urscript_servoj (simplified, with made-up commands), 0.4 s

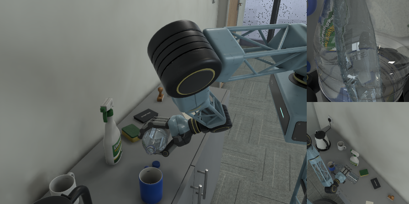R joints -46 79 -32 143 12 -93 61, 593 53 108, 91 12 -40, 41 -25 88, 44, tips 0 -39 175, 30 28 177, 0 29 177, -30 31 178. Torso joints 664. Camera 352 817 706, 24 -85 -48, -97 -26 -3
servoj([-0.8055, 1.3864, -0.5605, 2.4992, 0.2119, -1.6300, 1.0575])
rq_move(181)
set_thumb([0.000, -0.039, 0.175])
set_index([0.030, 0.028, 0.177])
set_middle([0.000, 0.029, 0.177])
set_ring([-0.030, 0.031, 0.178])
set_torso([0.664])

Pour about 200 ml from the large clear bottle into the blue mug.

servoj([-0.8160, 1.3758, -0.5693, 2.5076, 0.2033, -1.6072, 1.0467])
rq_move(206)
set_thumb([0.000, -0.014, 0.169])
set_index([0.030, 0.019, 0.175])
set_middle([0.000, 0.018, 0.175])
set_ring([-0.030, 0.020, 0.175])
